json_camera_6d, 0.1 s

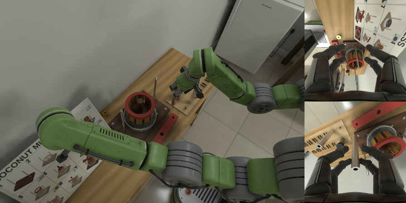R 123 -50 840, -17 32 93, -86 42 -30, 29, tips 18 -23 147, 18 23 146, -18 15 145, -18 -16 145. L -201 133 656, 3 29 96, -79 -58 20, 50, tips 19 33 147, 18 -33 146, -18 -32 147, -18 33 146. Base. Camera 928, 5 -54 -84
{"right": {"position": [0.123, -0.050, 0.840], "rotation": [0.486, 0.850, -0.204, -0.856, 0.416, -0.305], "gripper": 0.029, "thumb": [0.018, -0.023, 0.147], "index": [0.018, 0.023, 0.146], "middle": [-0.018, 0.015, 0.145], "ring": [-0.018, -0.016, 0.145]}, "left": {"position": [-0.201, 0.133, 0.656], "rotation": [-0.617, 0.757, -0.213, -0.786, -0.583, 0.204], "gripper": 0.050, "thumb": [0.019, 0.033, 0.147], "index": [0.018, -0.033, 0.146], "middle": [-0.018, -0.032, 0.147], "ring": [-0.018, 0.033, 0.146]}, "base": [0.000, 0.000, 0.000]}

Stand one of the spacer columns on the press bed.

{"right": {"position": [0.088, -0.059, 0.797], "rotation": [0.526, 0.829, -0.189, -0.828, 0.449, -0.337], "gripper": 0.029, "thumb": [0.018, -0.023, 0.147], "index": [0.018, 0.023, 0.146], "middle": [-0.018, 0.000, 0.138], "ring": [-0.018, 0.000, 0.138]}, "left": {"position": [-0.201, 0.133, 0.656], "rotation": [-0.617, 0.758, -0.213, -0.786, -0.583, 0.204], "gripper": 0.050, "thumb": [0.019, 0.033, 0.146], "index": [0.018, -0.033, 0.147], "middle": [-0.018, -0.033, 0.147], "ring": [-0.018, 0.033, 0.147]}, "base": [0.000, 0.000, 0.000]}
